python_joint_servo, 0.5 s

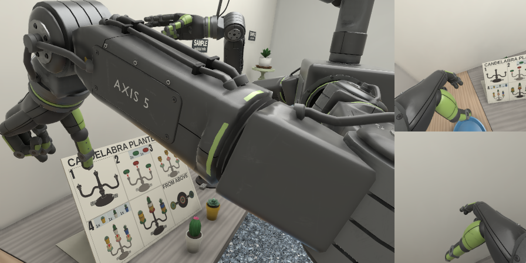R joints 67 34 -26 130 31 -89 115, 505 -120 569, 62 75 -23, 78 -61 13, 96, tips 15 -12 123, 24 105 124, 6 106 125, -10 40 70, -21 39 61. L joints 112 89 -95 107 105 -65 20, 437 368 360, -4 -38 -93, -100 9 0, 62, tips 15 -8 124, 24 -86 126, 6 -85 126, -10 -40 66, -22 -39 60. Torso joints 448. Base. Camera 147 725 545, 23 -93 -29, -96 -27 9
right.servo_j([1.171, 0.599, -0.456, 2.265, 0.547, -1.547, 2.007])
right.gripper.move(0.096)
right.move_thumb(0.015, -0.012, 0.123)
right.move_index(0.024, 0.105, 0.124)
right.move_middle(0.006, 0.106, 0.125)
right.move_ring(-0.010, 0.040, 0.070)
right.move_little(-0.021, 0.039, 0.061)
left.servo_j([1.957, 1.545, -1.666, 1.863, 1.834, -1.126, 0.353])
left.gripper.move(0.062)
left.move_thumb(0.015, -0.008, 0.124)
left.move_index(0.024, -0.086, 0.126)
left.move_middle(0.006, -0.085, 0.126)
left.move_ring(-0.010, -0.040, 0.066)
left.move_little(-0.022, -0.039, 0.060)
torso.move(0.448)
base.move(0.000, 0.000, 0.000)

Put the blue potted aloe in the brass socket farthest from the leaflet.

right.servo_j([1.179, 0.663, -0.594, 2.130, 0.677, -1.426, 1.793])
right.move_index(0.023, 0.106, 0.124)
right.move_ring(-0.010, 0.040, 0.066)
right.move_little(-0.021, 0.039, 0.060)
left.servo_j([1.955, 1.545, -1.668, 1.864, 1.833, -1.123, 0.352])
left.move_little(-0.021, -0.039, 0.059)
torso.move(0.449)
